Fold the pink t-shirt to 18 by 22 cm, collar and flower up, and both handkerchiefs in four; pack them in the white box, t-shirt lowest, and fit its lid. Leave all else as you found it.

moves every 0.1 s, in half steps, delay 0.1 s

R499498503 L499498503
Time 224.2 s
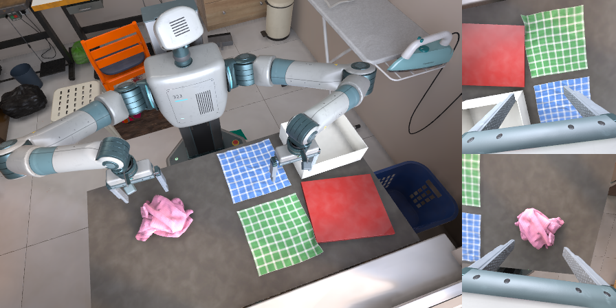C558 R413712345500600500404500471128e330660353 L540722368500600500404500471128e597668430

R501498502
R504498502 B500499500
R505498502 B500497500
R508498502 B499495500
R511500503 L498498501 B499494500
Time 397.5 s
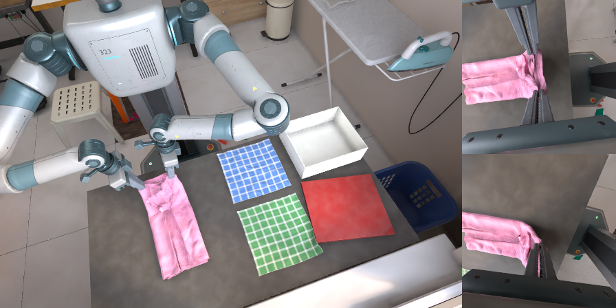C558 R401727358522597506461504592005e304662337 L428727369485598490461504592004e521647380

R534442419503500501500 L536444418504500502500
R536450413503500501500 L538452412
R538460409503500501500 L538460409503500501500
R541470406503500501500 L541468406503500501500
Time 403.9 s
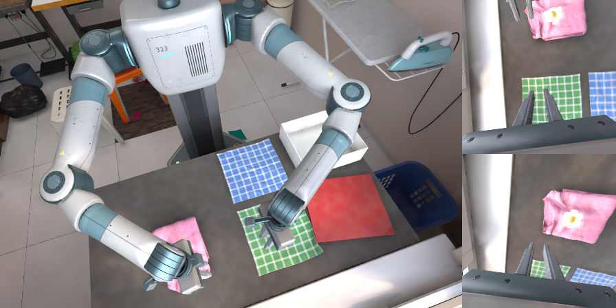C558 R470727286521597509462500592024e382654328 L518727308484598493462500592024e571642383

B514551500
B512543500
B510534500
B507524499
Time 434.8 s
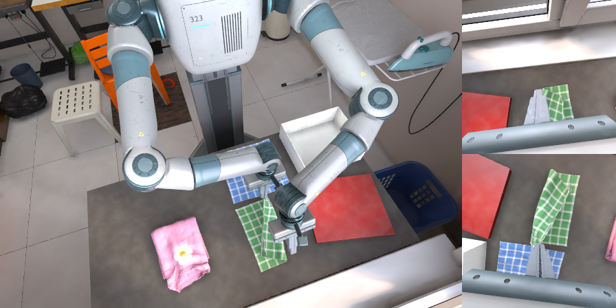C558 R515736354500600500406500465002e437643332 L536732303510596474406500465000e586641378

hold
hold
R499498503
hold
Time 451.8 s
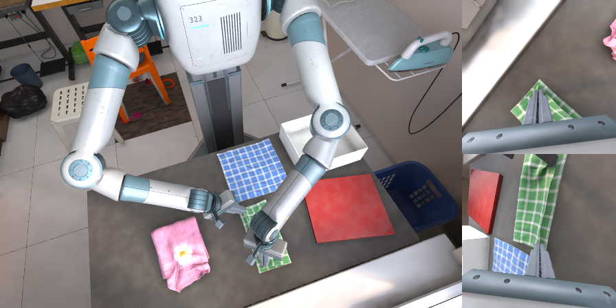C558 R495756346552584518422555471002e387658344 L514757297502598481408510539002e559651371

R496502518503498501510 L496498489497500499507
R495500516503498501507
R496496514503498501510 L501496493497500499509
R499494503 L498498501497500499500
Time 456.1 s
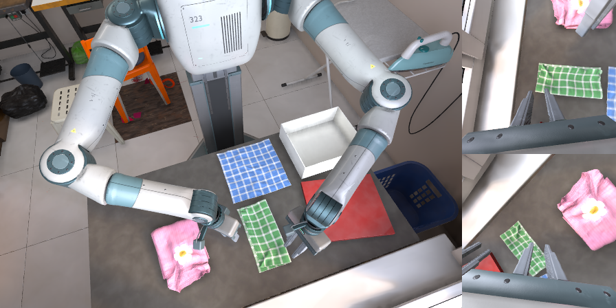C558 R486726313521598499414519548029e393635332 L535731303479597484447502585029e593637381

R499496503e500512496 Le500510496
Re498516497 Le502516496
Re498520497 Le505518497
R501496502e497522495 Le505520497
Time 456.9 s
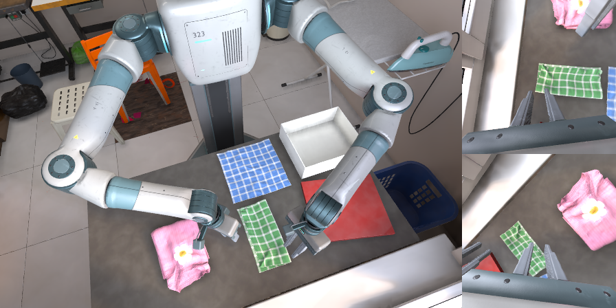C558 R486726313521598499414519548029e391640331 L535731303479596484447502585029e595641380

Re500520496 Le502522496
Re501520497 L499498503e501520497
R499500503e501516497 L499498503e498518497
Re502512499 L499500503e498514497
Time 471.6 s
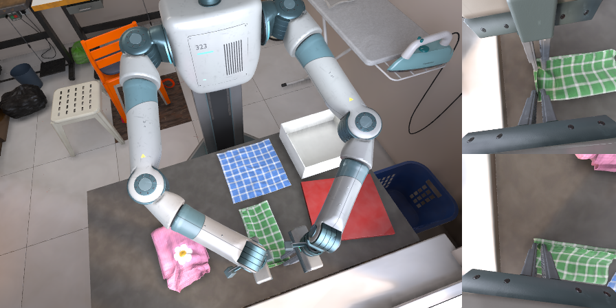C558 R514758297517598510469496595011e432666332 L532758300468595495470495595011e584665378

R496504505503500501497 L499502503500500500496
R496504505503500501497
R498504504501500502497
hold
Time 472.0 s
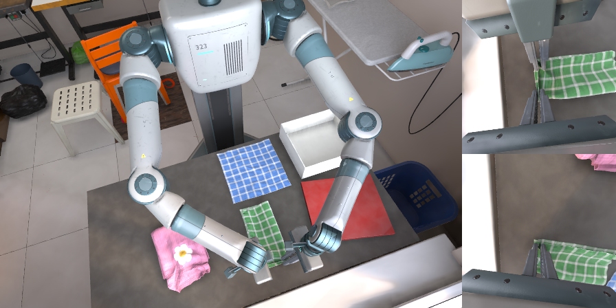C558 R514758297517598511469495595006e432666332 L532758299468594494470495595007e584665378

R498506504500500500500
hold
hold
R500508504500500500490
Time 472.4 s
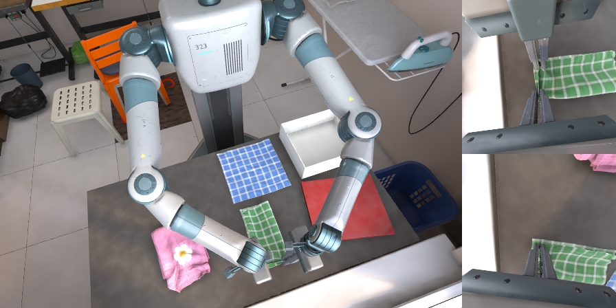C558 R513758297517598511469495595005e432666332 L532758299468594494470495595007e584665378

hold
R499508503
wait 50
R498498505 L499494510
R498488508 L498484513
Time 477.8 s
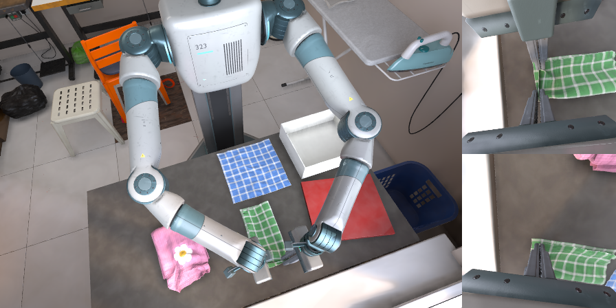C558 R513758297517598511469495595002e432666332 L532758299468594494470495595007e584665378

R496480509 L498476513
R496472509 L498468513500500500495
R496468509 L496466514
R498470508 L496468514
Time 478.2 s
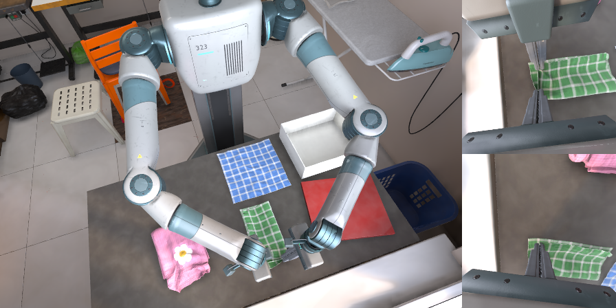C558 R513755298517598510469495595002e430665331 L532754301468595495470495595002e587663379

R497472511 L494470515
R496472514 L494470515
R494472515 L494470517
R493472516 L494470517
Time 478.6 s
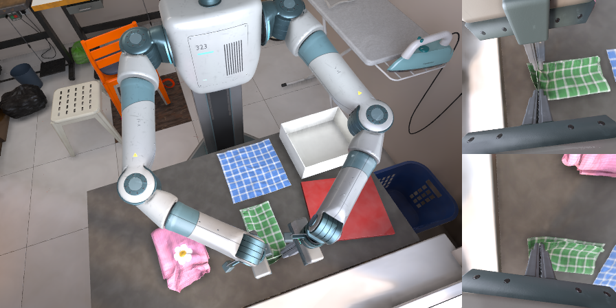C558 R512749300517598510469495595002e427661330 L531748304468595494470495595002e591659380

R494472517 L495470519e509482500
R495474516 L495472516
R495482512 L496480514
hold
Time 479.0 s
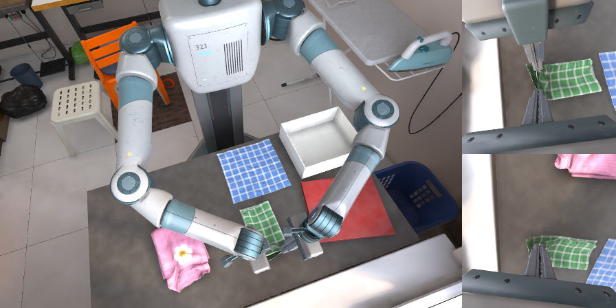C558 R512745303517598510469495595002e424659329 L530743307468595494470495595002e594656381

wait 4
L498498501
hold
hold
hold
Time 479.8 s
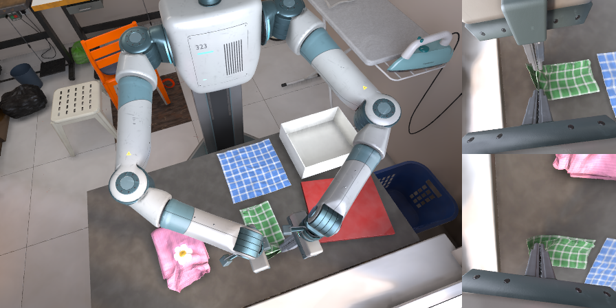C558 R511745303517598511469495595002e424659329 L530743307468594495470495595002e594656381

R500498500500500500522
R502496499500500500540
R502496496500500500540
R502496496500500500537
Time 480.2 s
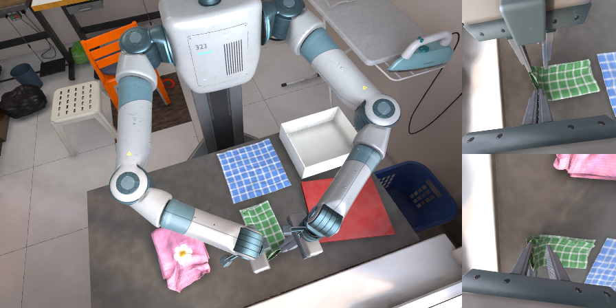C558 R512745302517598511469495595044e424659329 L530743307468594495470495595002e594656381

R500498496
R500498496
hold
hold
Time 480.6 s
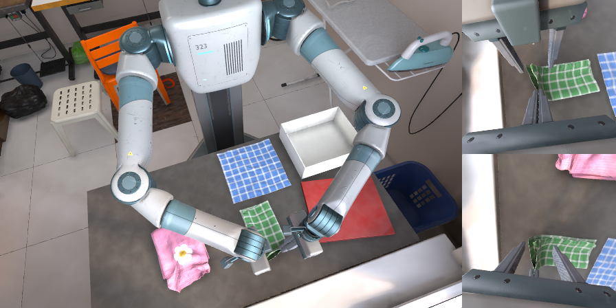C558 R512745301517598511469495595072e425659329 L530743307468594495470495595002e594656381

R499506503
R499514503
R499522503
R498524501
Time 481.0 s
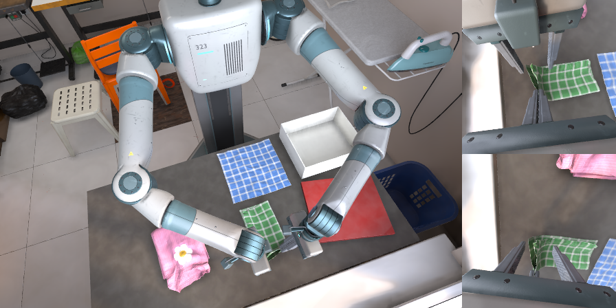C558 R512747301517598511469495595072e426660330 L530743307468594495470495595002e594656381

R498524501
R498522501
hold
R501504502500500500490
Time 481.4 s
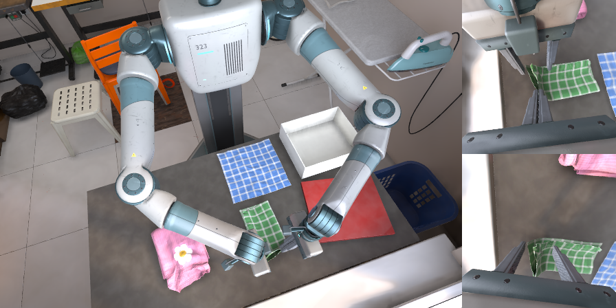C558 R512751301517598511469495595072e427663330 L530743307468594495470495595002e594656381

R499498503
R499496503500500500490
R498494504
R498494504498500501490
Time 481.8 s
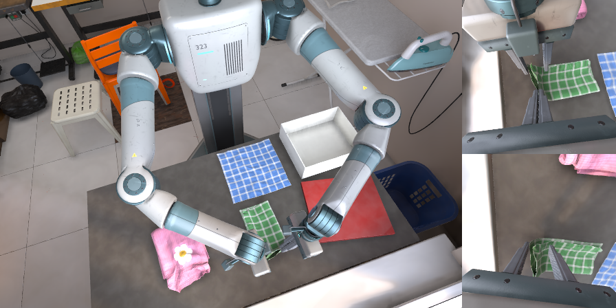C558 R512751301517598511469495595052e427663330 L530743307468594495470495595002e594656381

R498494505
R498494505500500500489
R498494505
R498494504500500500490
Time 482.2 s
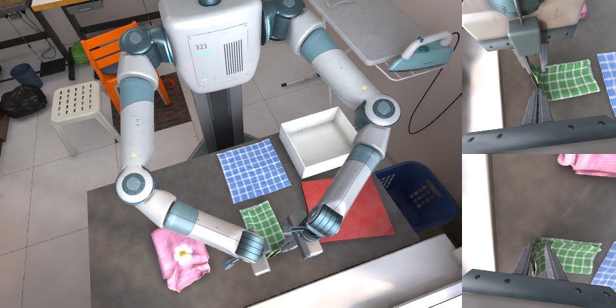C558 R512750302517598511469495595031e426662330 L530743307468594495470495595002e594656381

R498494504
R498492504500500500490
R498492505
R498494505500500500495
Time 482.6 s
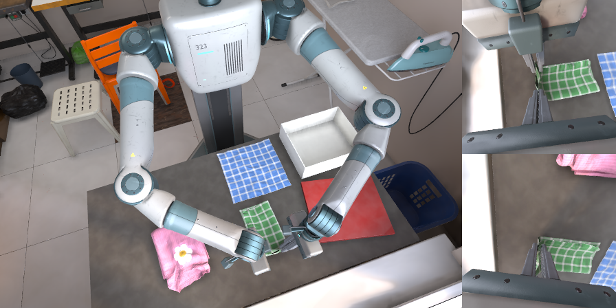C558 R512750302516598511469495595011e426662330 L530743307468594495470495595002e594656381

R498494505500500500495
R498494504
hold
hold
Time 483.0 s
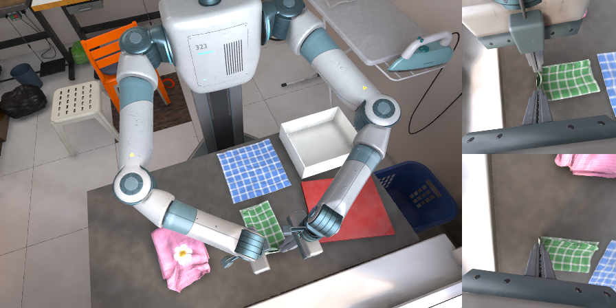C558 R512749303516598511469495595003e425661330 L530743307468594495470495595002e594656381

hold
R496482514 L494484515
R493468525 L491472528
R491458533 L489466538
R490462535 L490468540
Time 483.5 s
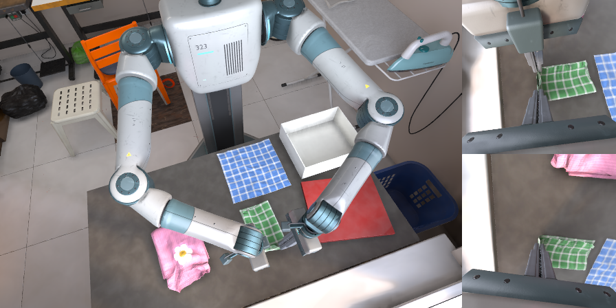C558 R511746305516598511469495595003e423660329 L529740309468595494470495595002e596655382

R491468533496500498500 L488474536497500499500
R492474530492500498500 L489478534494500497500
R492478530489500497500 L491484533489500497500
R492482530488500495500 L491486533488500495500e522484515
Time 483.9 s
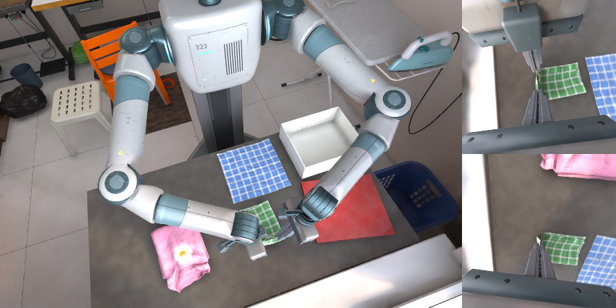C558 R509740311518598506469499595003e417656329 L527736316469595491469499595002e602651385

R492484530488500495500 L493488532488500495500e522484515
R491486528488500495500e478488498 L491488533488500495500
R493488529489500497500 L493490532489500497500
R493488529489500497500 L491490533489500497500
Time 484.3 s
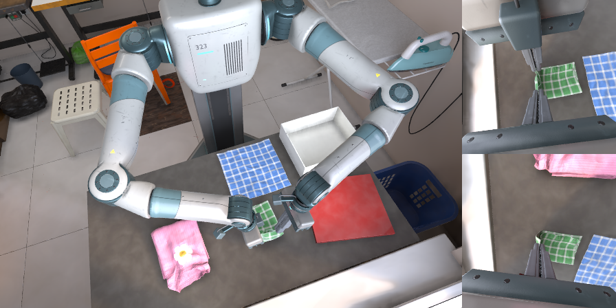C558 R508737316521598499469508595003e412654328 L526734322472595483469508595002e606648388

R494492533488500495500 L492494534487500498500
R492496534488500495500 L491500537486500496500
R493502536486500496500 L490504540486500496500
R492504534486500496500 L490506543486500496500
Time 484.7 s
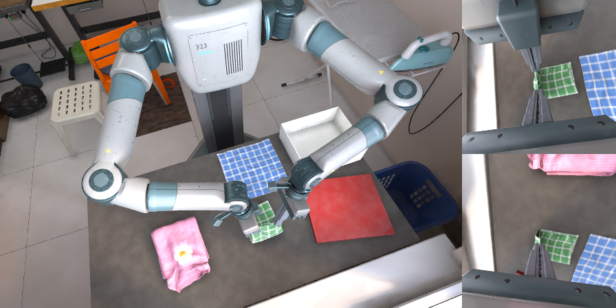C558 R507737322523597491470516594003e408654329 L524734328474593476469516594002e609649391

R491506537486498496500 L490508543486500496500
R491508537486500496500 L489510541485500494500
R490512535485500494500 L489514538487500494500
R489516534485500494500 L489518538487500494500
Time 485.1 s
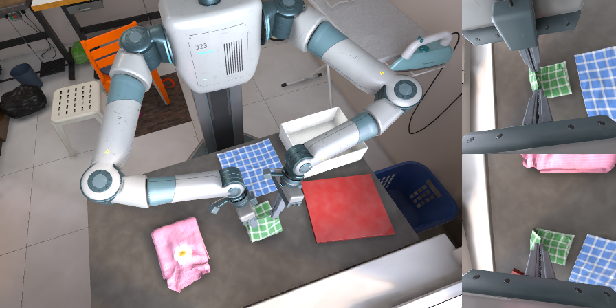C558 R506738327525595484470524592003e406656329 L523735334476592468470524592002e611651394

R490520531488500495500 L489524538486500496500
R491522533488500495500 L488526536486500496500
R491524533486500496500 L488528536486500496500
R490526531485500494500 L487528535485500494500
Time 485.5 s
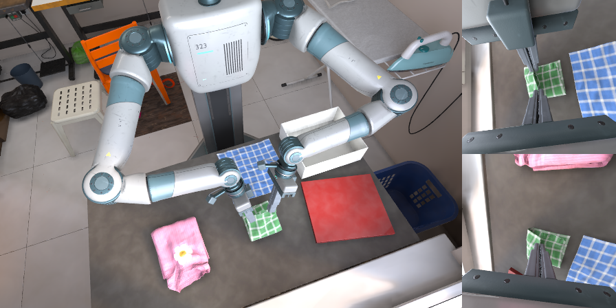C558 R504743333528593475471533590003e404663332 L521741341479589460471533590002e612660397

R489530529484500495500 L487532535484500495500
R489534529484500495500 L488536532484500495500e493550516
R492534527484500495500 L491540528483500494500
R493534525485500494500e498540517 L490538527485500494500
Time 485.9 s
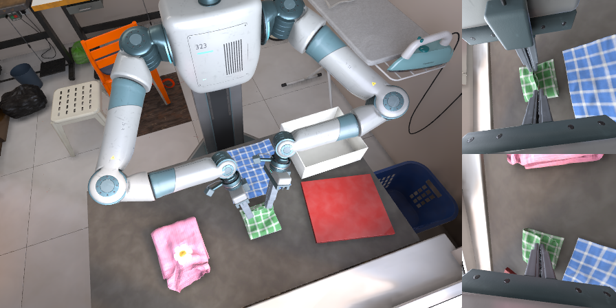C558 R502748338531589467472541586003e403669334 L519746346482586453472541587002e611666400

R493530520489500497500 L492534523489500497500
R494528517 L493532520
R496526514 L495530516
R496522509 L497524511
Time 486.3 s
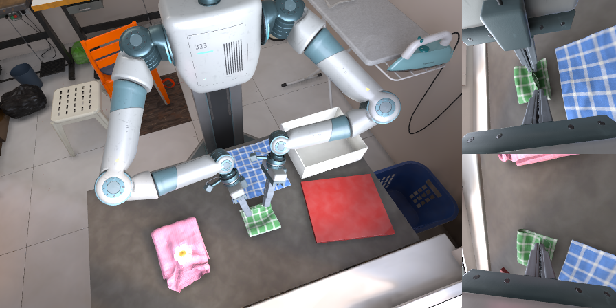C558 R501754341532587462472547584003e403675337 L518753350483584448473547584002e609674403

L498514505
hold
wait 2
R498500504 L500500504
R496500505 L499502507
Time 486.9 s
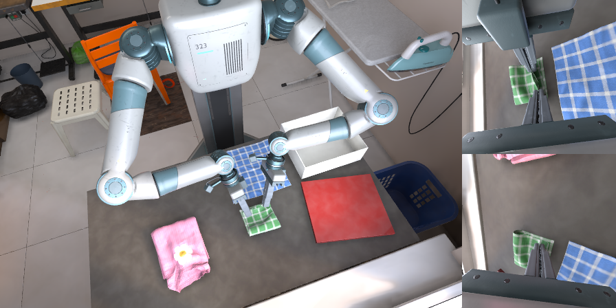C558 R501756342532587462472547584003e403677338 L518755351483583448473547584002e609677404

R495502507 L500502509
R495502507500500500506 L500502509499500498510
R494500506 L501500506499500498506
R498496504500500500507 L499498503500500500512
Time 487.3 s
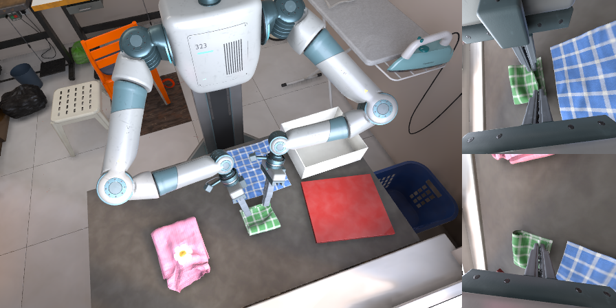C558 R500757343532587462472547584007e402678338 L518756352483583447473547584012e609678405

L498494501
R499496503500500500506 L498494501500500500507
L498494501
R498496501 L498494501
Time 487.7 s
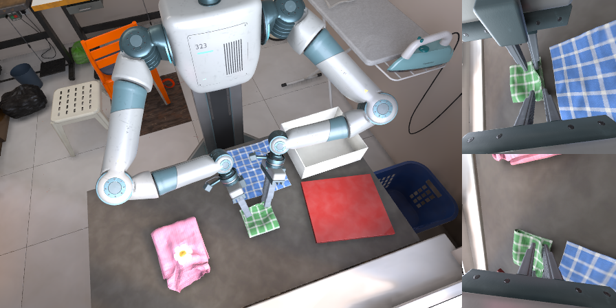C558 R500756343532587462472547584020e402678338 L518755352483583448473547584020e609678405

hold
R498494501 L499494503
R495486507 L503486510
R491474512 L504474516
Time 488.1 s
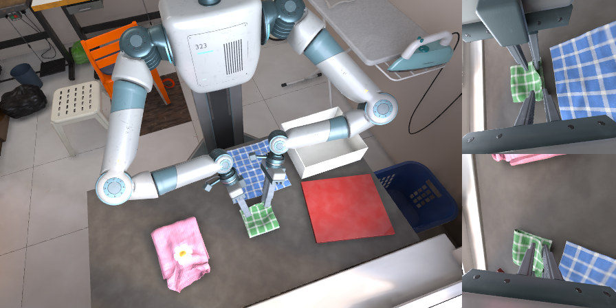C558 R500755343532587462472547584020e402677338 L518755352483583447473547584020e609677405

R488464516 L506466522
R487462517 L506464522
R485464518e493482492 L509466520
R485466518500498500500e493480492 L510468517502498499500e513476499
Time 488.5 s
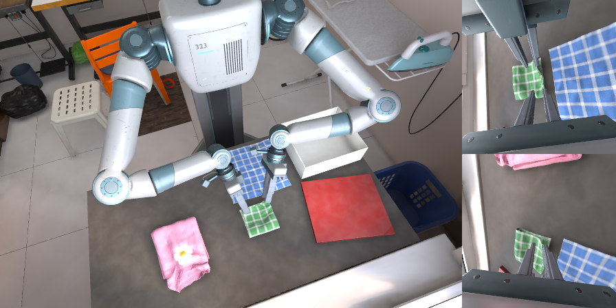C558 R498750346532587462472547584020e400675337 L519749356483583447473547584020e612675406

R482468522502490508500 L512470516508488502500e508478493
R482470524506478515503 L514472517515476506500e504480491
R479474528510472522500 L515474514521468509500
R478474526511470524504 L519474512523464508503
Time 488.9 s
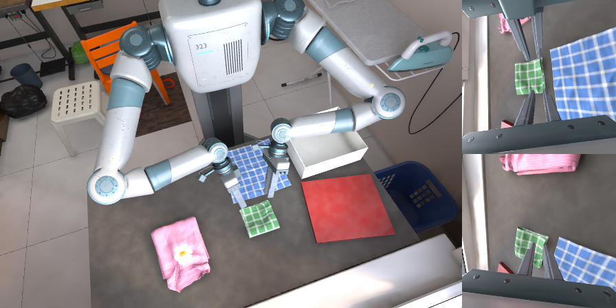C558 R495745349531588465466545583020e400671335 L521745358485585450467543584020e613672405

R477476529511468524500 L518476511523464508500
R477476529511468524505 L518476511521464509500
R477476529511468524500 L517476509521464509500
R479476528511470524500 L519476510523464508500
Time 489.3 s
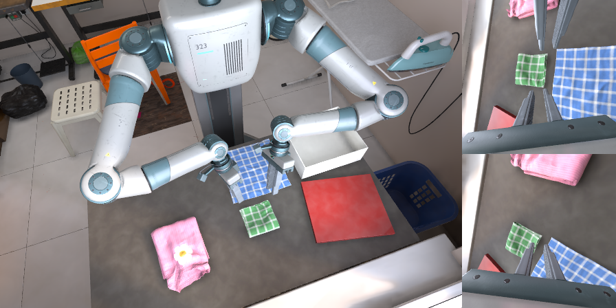C558 R491741353524594476445533576025e402660331 L524740360490591459446530579023e613669404

R479476528511470524500 L521478509524464510500
R477476529511468524500e528446484 L519476510522464511504
R476476527511468524503e529446486 L519476510521464509500
R476476527511468524500 L519476510523464508500
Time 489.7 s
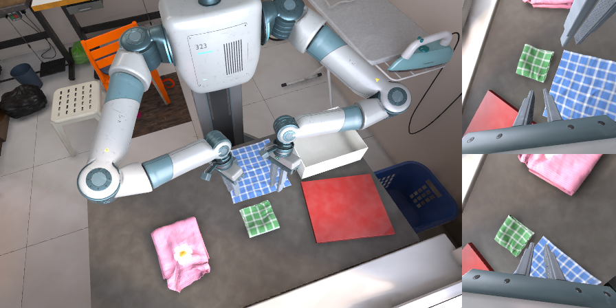C558 R487737358513598486427519566025e406651328 L528736361493595471428515568025e614667404

R477476529511470524500 L518478508523466508500
R478478526510472522500 L517478509521468509500
R485484518506480515500 L511484507515478506500
L505490504506488503500
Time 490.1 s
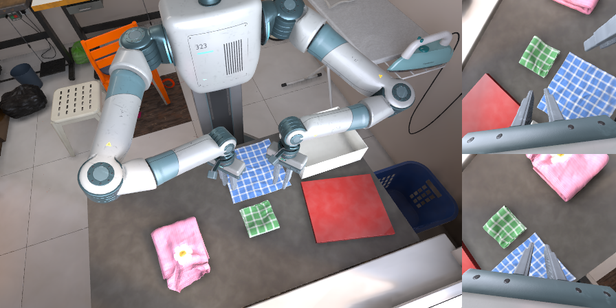C558 R483732363500600495413502549028e413642326 L532732363492598484414502550027e616664404

R496498505
hold
hold
hold
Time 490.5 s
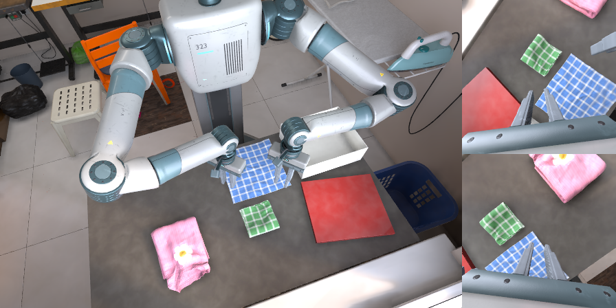C558 R482732364498600495412500547028e413642326 L532731363492599485412500547027e616664405

hold
hold
R500500500
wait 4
R498490501e502490499 L498490501e500486496
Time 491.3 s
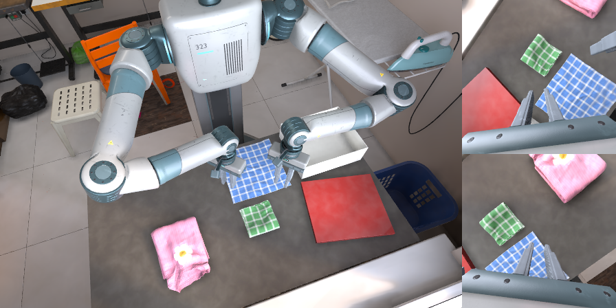C558 R483732364498600495412500547028e413642326 L532731363492599485412500548027e616664405

R498476501e502476499 L498476501e500472496
R499458503e500460500 L498458501e500460496
R499446503e500452500 L499448503e499454498
R499444503e500450500 L499444503e499452498
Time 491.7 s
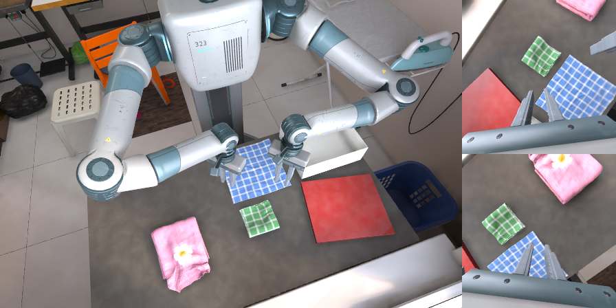C558 R483726364498600495412500547028e414636326 L532726363492599485412500548027e616657404

R498450501e500454500 L499450503e499454498
R498458501e498460501 L498456501e499458498
R498460501e498462501 L498460501e497460499
R498456501e500458500 L498456501e497456499
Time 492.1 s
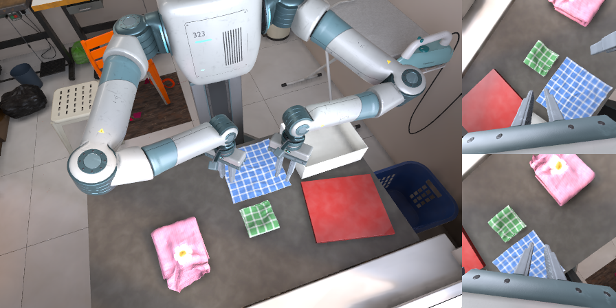C558 R483718364498600495412500547028e413628326 L532717363492599485412500548027e616649404

R498454501e500456500 L499454503e498456501
R499452503e500454500 L499452503e500454500
R499454503e500456500 L499454503e500456500
R499456503e500458500 L498456501e499458498
